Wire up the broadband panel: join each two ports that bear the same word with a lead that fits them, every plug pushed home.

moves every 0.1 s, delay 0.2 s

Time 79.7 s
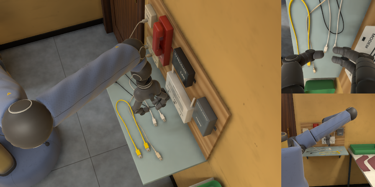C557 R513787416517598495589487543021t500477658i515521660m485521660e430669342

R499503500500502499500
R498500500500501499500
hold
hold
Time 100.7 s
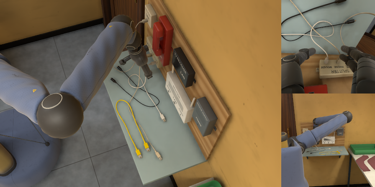C557 R501783471516595526454484587078t500449677i515549677m485549678e445676351

R508498449500504502500
R516500445499506503500
R525505446499506503500m500499500
R530510452500505503500
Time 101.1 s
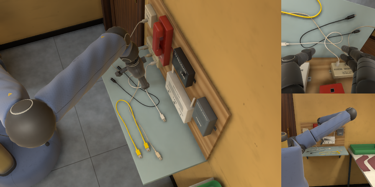C557 R499781455515595526456483588080t500448677i515551678m485551678e430669341

R528513469500504502500
R522512486
R513508498
R506503501
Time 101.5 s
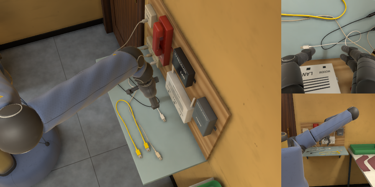C557 R512786433513596525464481591080t500448677i515550678m485551678e425668338

R501499501
hold
hold
hold
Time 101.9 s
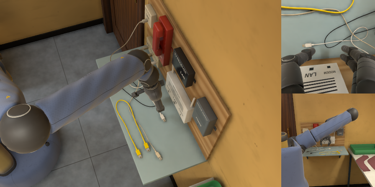C557 R516788432513596524465482592079t500448677i515550678m485550678e428670339

hold
R509508502
R518516504
R516521504
R508518502
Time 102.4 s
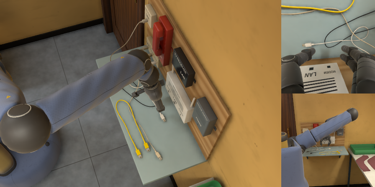C557 R517789433513596524465482592079t500448677i515550678m485550678e430671340

R501513500
R498507500
R498504501
R498502500
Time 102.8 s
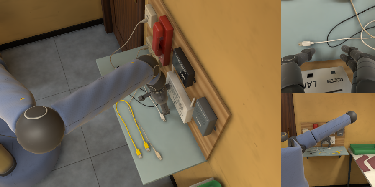C557 R523798433513596524465482592079t500448677i515550678m485550678e435676342

R496501499
R492499497
R484499494
R478499492
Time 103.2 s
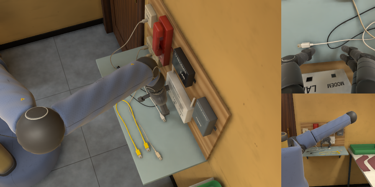C557 R522799434513596524465482592079t500448677i515550678m485550678e435677341

R475499491t500499500
R477498492
R484498494
R491496498500500501500
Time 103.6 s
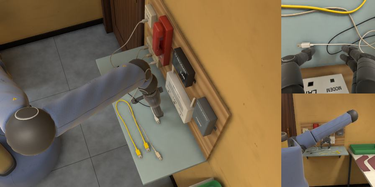C557 R514799431514596524464482592079t500449676i515550678m485550678e430673339

R498490500
R502484501
R503481501
R502481501
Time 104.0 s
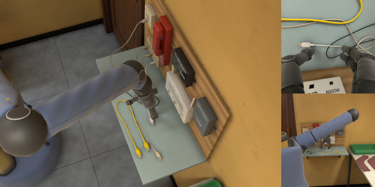C557 R510799429513596524465482592080t500448676i515550678m485550678e427671338

R501487501
R500494500
R499498500
hold
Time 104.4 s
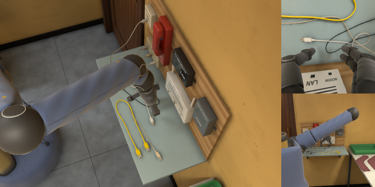C557 R512792429513596524465482592080t500448676i515550678m485550678e426668338

hold
R498495497499507500500t500508494i500492493m500492493e499497501
R497492493498514500500t500512488i500488488m500488488
R497489491498522500500t500512487i500486484m500487484
R497489489497527501500t500512488i500488489m500488488
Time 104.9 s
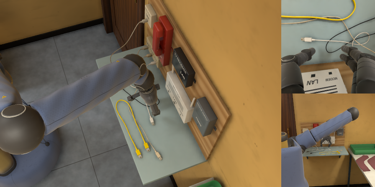C557 R512792429513596524466482592079t500448676i515550678m485550678e425668338

R497490490497529502500t500509493i500489494m500489494
R497491491496530502500i500490498m500490498
R497492491496530502500i500494499m500494499
R498493491497530502500t500503499i500494499m500494499
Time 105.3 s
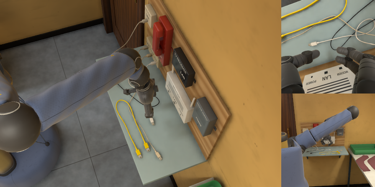C557 R511788425518597515498485599045t500465661i515533661m485533661e424666338

R498494490498530503500t500505500i500496500
R498496489498530504500t500506500
R498500490498530504500m500498500
R498504492498530504500t500504500
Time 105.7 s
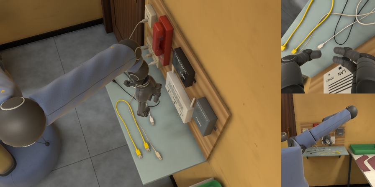C557 R511785420518598501546491588030t500471658i515523660m485523660e427665341

R499509493498530504500t500500499i500498499
R499511495499529503500t500503498i500496498m500496499e519510511
R499511498499523503500t500501500i500499500m500499500e514500513
R498507499499515502500t500504499i500498499m500497499e509490516
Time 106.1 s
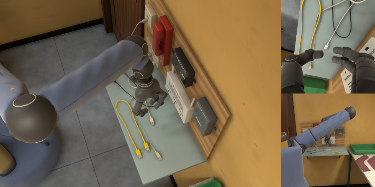C557 R511787416511599492580496560023t500476659i515522660m485522660e433668345

R498504500500508501500t500500501i500502501m500502501e505488514
R499501501500504500500e503491509
Re502496504
Rm500501500
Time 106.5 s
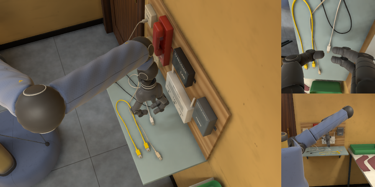C557 R510791416505599488592500539019t500478658i515520659m485519659e437664351

hold
hold
R500507499
R502515498501501500500
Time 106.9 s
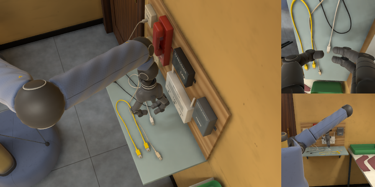C557 R511792416505599488593500538022t500477658i515521660m485521660e437663352

R502523498
R502525498
R500523499500500500500
R499516500
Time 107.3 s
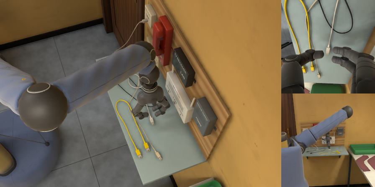C557 R511796415505599489593500537022t500477658i515521660m485521660e439666352

R498511500
R498506500
R499503500
R498502500
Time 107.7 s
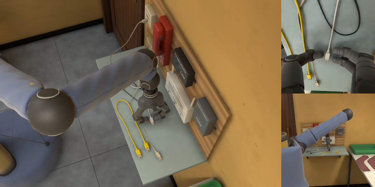C557 R512806415504599489593500537022t500477658i515521660m485521660e442671351

hold
Ri500501502
hold
Ri500501503
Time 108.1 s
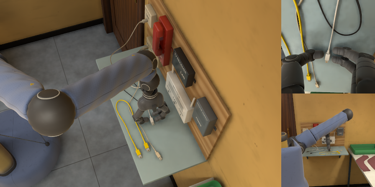C557 R512807415505599489593500537022t500477658i515521658m485521660e442672351

Rt500504500i500498502m500496500
Rt500505501i500497502m500495500
R497500500m500495500
Rt500503500i500497501m500495500
Rt500503500i500497501m500495500
Rt500503500i500496501
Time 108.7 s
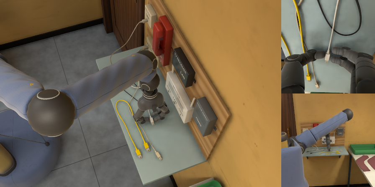C557 R512807415505599490593500537014t500481659i515519659m485517660e442672351

Rt500499500m500499500
Rt500498500i500497502m500501500
Rt500503498i500499500m500496498
R498498500t500510494i500494497m500491495
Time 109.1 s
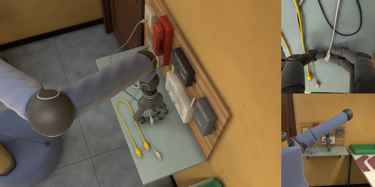C557 R512807415505599489593500537008t500483659i515515659m485514660e442672351

R498495500t500516491i500490495m500486493
R498490500
R498486501t500513493i500492496m500488494
R499484501t500510495i500495498m500490496
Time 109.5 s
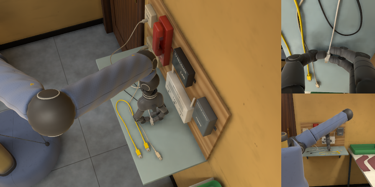C557 R512806415504599489593500537006t500484658i515513658m485513660e442672351

R499483500t500508496i500496499m500491497
R499486499t500507497i500497499m500492497e498493503
R498490500
R499494500t500506497i500497499m500493497
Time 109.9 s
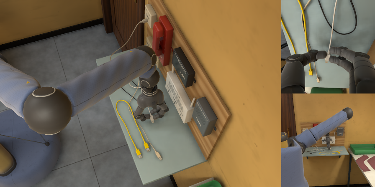C557 R512801415505599489593500537005t500485658i515513659m485513660e440669351

Ri500498499m500494497
Rt500505497
Rm500494498
R498497500500499500500t500505498i500498499
